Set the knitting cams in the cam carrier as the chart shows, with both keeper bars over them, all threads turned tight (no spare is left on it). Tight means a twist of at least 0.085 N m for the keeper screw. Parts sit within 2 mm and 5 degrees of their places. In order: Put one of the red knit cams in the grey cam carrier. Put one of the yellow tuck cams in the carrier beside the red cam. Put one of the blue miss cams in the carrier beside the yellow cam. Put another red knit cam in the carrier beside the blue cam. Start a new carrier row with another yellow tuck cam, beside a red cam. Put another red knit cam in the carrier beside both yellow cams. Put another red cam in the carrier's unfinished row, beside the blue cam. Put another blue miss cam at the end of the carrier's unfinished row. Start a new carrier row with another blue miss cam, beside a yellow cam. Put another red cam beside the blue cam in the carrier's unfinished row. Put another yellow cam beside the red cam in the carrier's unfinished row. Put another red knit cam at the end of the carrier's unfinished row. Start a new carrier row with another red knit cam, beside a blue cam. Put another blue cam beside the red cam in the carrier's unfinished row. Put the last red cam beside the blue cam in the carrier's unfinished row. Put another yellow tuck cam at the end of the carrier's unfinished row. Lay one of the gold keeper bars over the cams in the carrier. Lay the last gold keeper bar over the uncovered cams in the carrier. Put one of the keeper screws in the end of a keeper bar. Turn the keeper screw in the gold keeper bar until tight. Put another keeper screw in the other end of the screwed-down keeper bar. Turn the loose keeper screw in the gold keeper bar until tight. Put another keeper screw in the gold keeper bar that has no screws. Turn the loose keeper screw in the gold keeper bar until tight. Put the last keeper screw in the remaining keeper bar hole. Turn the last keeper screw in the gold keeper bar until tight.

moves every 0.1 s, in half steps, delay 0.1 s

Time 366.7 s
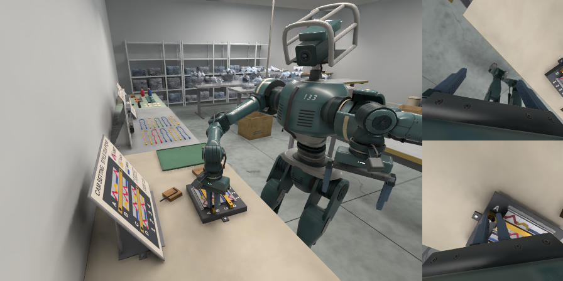C522 R503630404500600500406500534017e511572478 L593586360499600500420500560110e666546347

R500500500500382500500
R500498500500380500500
R501500498499380502500
R500500500499380502500
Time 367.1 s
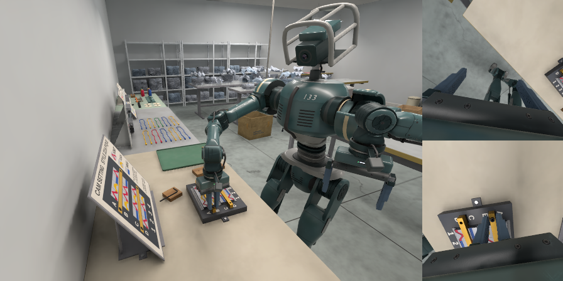C522 R503629404500600500421500438017e509569478 L593586360499600500420500560110e666546347

R500498500500380500500
R500500500500382500500
R502500501500382500500
R500500500500380500500
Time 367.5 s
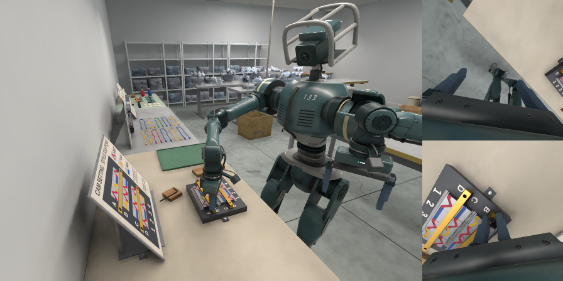C522 R503629404500600500488500401017e509567478 L593586360499600500420500560110e666546347

R500500500498380499500
R500500500497382501500e499500502
R500500500499386502500
R500500500500408500500
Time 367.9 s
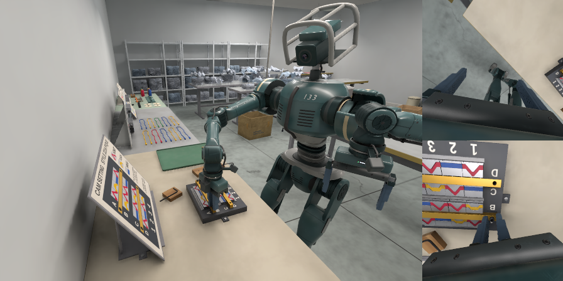C522 R503629404500600500570500428017e509565478 L593586360499600500420500560110e666545347

R500500500500436500483
R500500500499468502500
R500500500500490500500
hold
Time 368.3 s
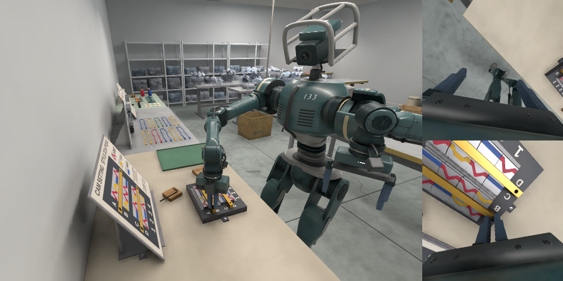C522 R503629404500600500596500471009e509565478 L593586360499600500420500560110e666545347

hold
hold
R503500499500522500500
R503500499500548500500
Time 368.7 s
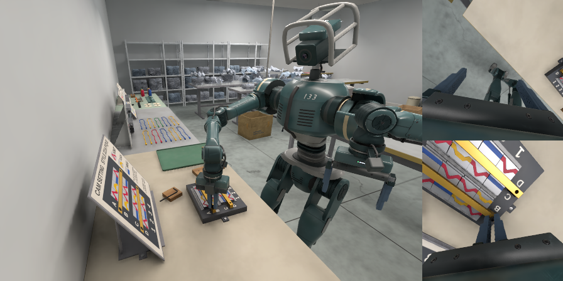C522 R503629404500600501595500470009e509565478 L593586360499600500420500560110e666545347

R503500499500580500500
R503500499501606498500
R503500499501618498500
R503500499501620498500
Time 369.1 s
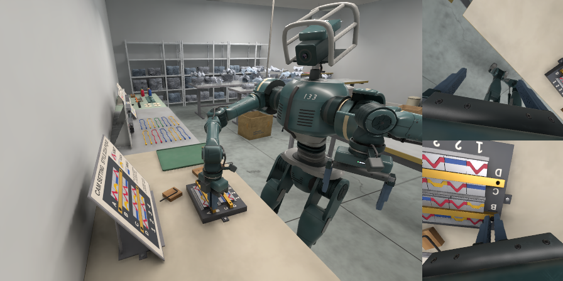C522 R503629404500600501558501418009e509565478 L593586360499600500420500560110e666545347

R503500499500620500500
R503500499500622500500
R503500499499622497500e502516501
R503500497499620497500
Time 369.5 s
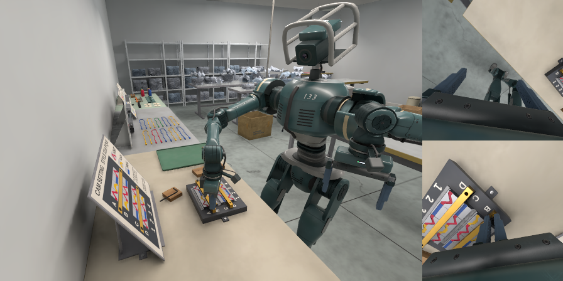C522 R503630404500600501472501404009e509567478 L593586360499600500420500560110e666545347

R503500497498620499500
R503500497500620500500
R501500496501622498500
R501500496499622497500
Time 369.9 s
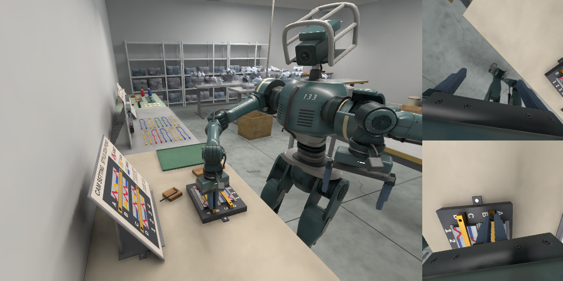C522 R503630404500600501404500472009e510570478 L593586360499600500420500560110e666545347

R501500496498620499500
R501500496500620500500e508520501
R501500496500622500500
R499500497500622500500
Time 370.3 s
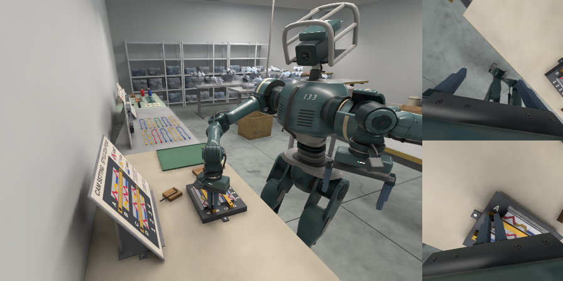C522 R503630404500600500413500548009e511572479 L593586360499600500420500560110e666545347

R499500497500620500500
R499500497500620500500
R499500497500620500500
R499500497500622500500
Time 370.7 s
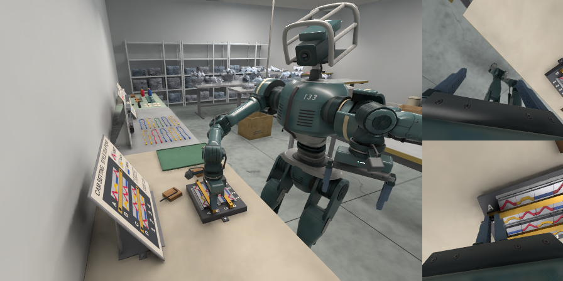C522 R503630404500600501483499599009e512575478 L593586360499600500420500560110e666545347

R499500497500622500500
R498500499500622500500
R498500499500620500500e514522496
R498500499500616500500
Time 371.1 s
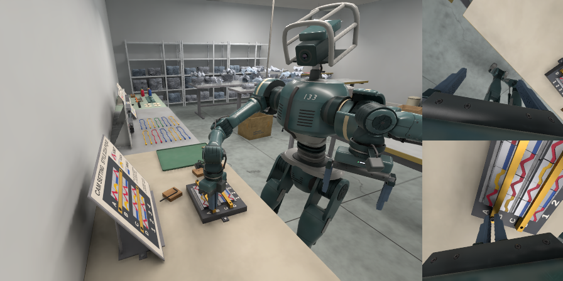C522 R503630404499600501567500574009e514578478 L593586360499600500420500560110e666545347

R498500499500592500500
R498500499500560500510
R498500499500510500508
R500500500498464499500
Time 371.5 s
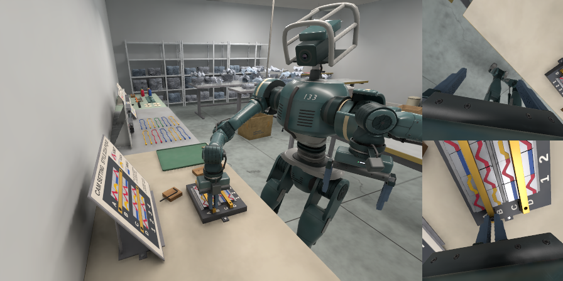C522 R503630404499600501597500526013e516582477 L593586360499600500420500560110e666545347

R500500500500422500500
R500500500499394502500
R500500500499384502500
R499500502500382500500
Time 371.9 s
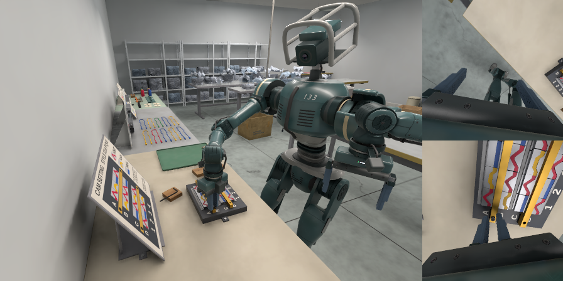C522 R503630404499600500563500578017e515579477 L593586360499600500420500560110e666545347

R500500500500380500500
R500500500500380500500
R500500500500382500500
R500500500498382499500
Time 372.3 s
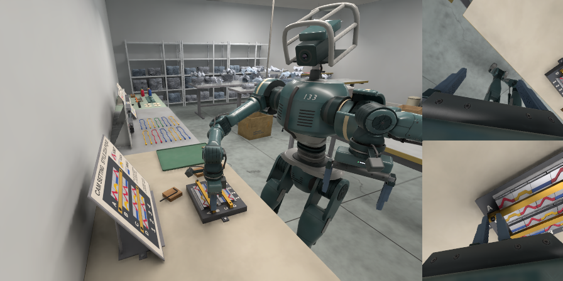C522 R503630404499600500479499598017e512576478 L593586360499600500420500560110e666545347

R500500500497380501500e495494503
R500500500499380502500
R503500499499380502500
R501500498500380500500
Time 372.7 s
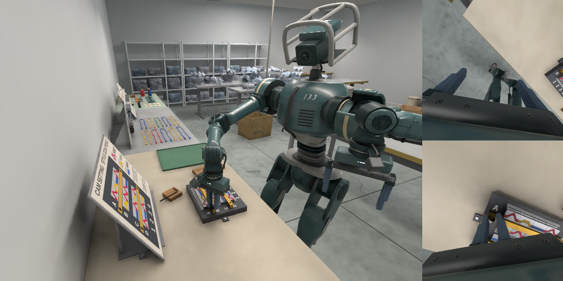C522 R503630404499600500410500544017e511573478 L593586360499600500420500560110e666545347

R500500500500382500500
R500500500498382499500
R500500500498380499500
R500500500499380502500
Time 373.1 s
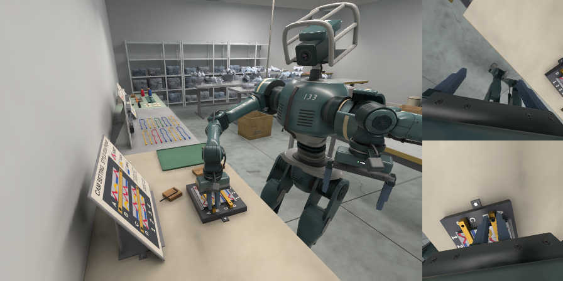C522 R503630404501600500415500448017e510569478 L593586360499600500420500560110e666545347

R500500500499380502500
R500500500500380500500
R500500500500382500500
R500500500498382499500
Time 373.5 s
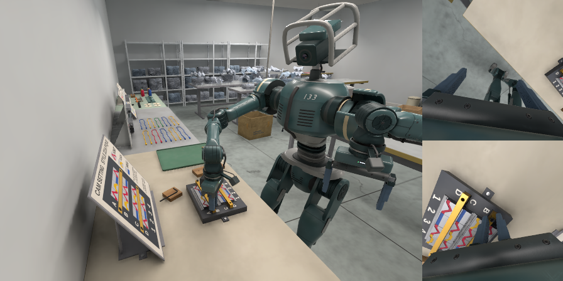C522 R503630404500600500477500403017e509567478 L593586360499600500420500560110e666545347

R500500500499380502500
R500500500499380502500
R500500500500382500500e501500498
R500500500500386500500
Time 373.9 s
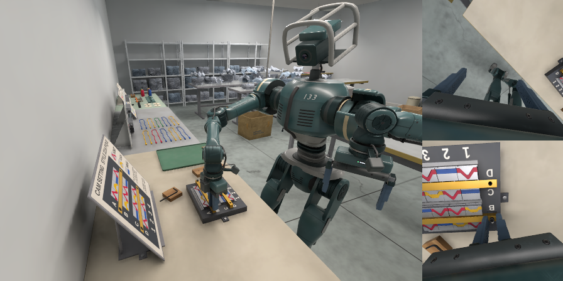C522 R503630404500600501570500428017e509565478 L593586360499600500420500560110e666545347

R500500500500408500500
R500500500500436500483
R500500500500468500500
hold
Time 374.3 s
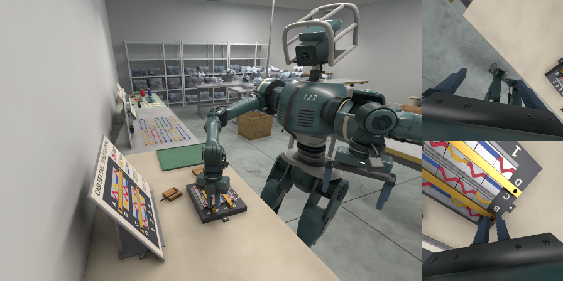C522 R503630404500600501595500470011e509565477 L593586360499600500420500560110e666546347

hold
R503500499500500500500
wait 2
R503500499498522499500
R503500499498548499500
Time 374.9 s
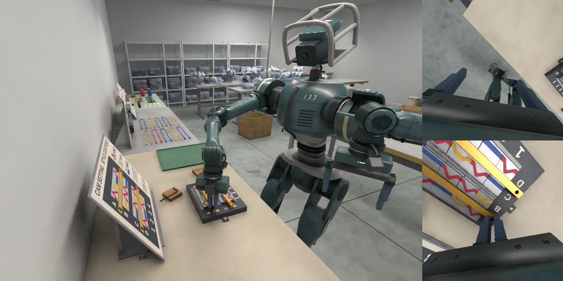C522 R503630404500600501594500466009e509565478 L593586360499600500420500560110e666546347

R503500499500580500500
R503500499501606498500
R503500499501618498500
R503500499501620498500
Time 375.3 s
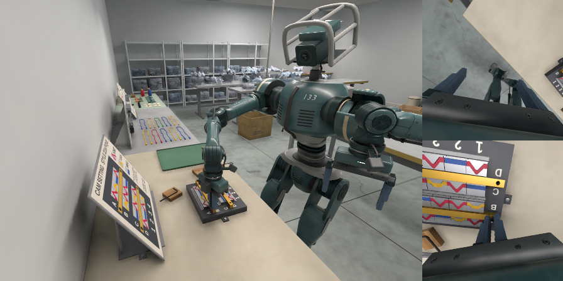C522 R503630404500600501548501413009e509566478 L593586360499600500420500560110e666546347

R503500499499622497500
R503500499499616497500
R503500499501588498500
R500500500500478500500
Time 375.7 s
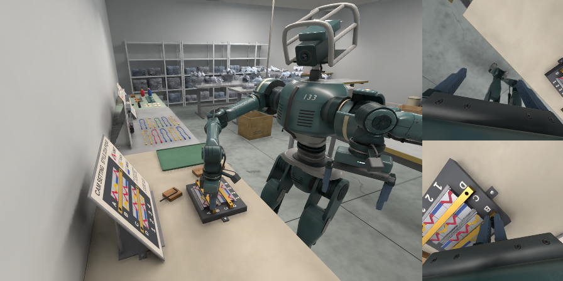C522 R503630404500600500477500403009e509567478 L593586360499600500420500560110e666546347

hold
hold
R500500500500500500500
hold
R500500500500506500500
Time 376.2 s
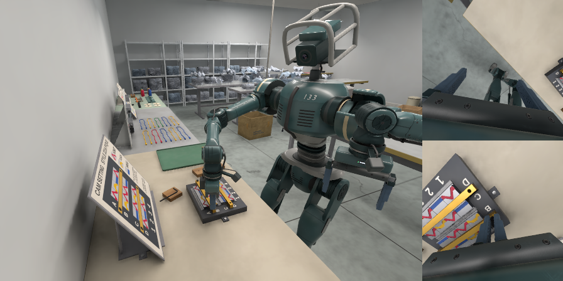C522 R503630404500600500495500400009e509566478 L593586360499600500420500560110e666546347

R500500500500530500500
R500500500500558500500
R501500498500588500500
R501500498500608500500
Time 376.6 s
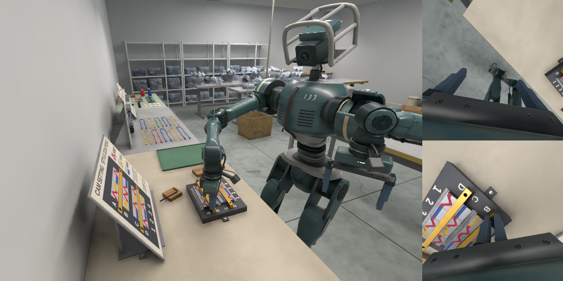C522 R503630404500600500465500406009e509567478 L593586360499600500420500560110e666546347

R501500498500616500500
R501500498501616498500
R501500498501616498500
R501500498500618500500
